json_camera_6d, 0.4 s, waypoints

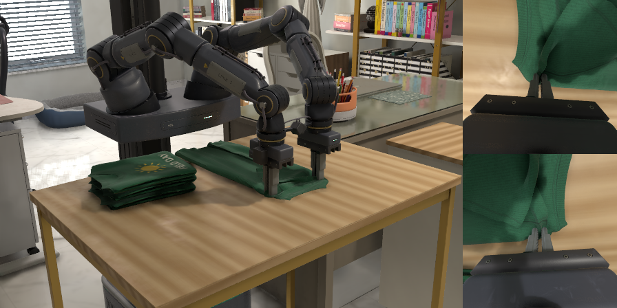R 97 86 1338, 2 94 34, 61 26 -75, 7. L 227 53 1423, 3 95 32, -60 -24 76, 4. Base. Camera 531, -3 -95 -32
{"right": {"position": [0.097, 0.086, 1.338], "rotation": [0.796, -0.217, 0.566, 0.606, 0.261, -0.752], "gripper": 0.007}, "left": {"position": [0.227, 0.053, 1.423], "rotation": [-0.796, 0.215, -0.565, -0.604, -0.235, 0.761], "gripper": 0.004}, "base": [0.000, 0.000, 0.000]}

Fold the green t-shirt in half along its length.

{"right": {"position": [0.093, 0.082, 1.341], "rotation": [0.796, -0.214, 0.567, 0.605, 0.248, -0.756], "gripper": 0.007}, "left": {"position": [0.224, 0.048, 1.425], "rotation": [-0.797, 0.215, -0.565, -0.603, -0.223, 0.766], "gripper": 0.000}, "base": [0.000, 0.000, 0.000]}
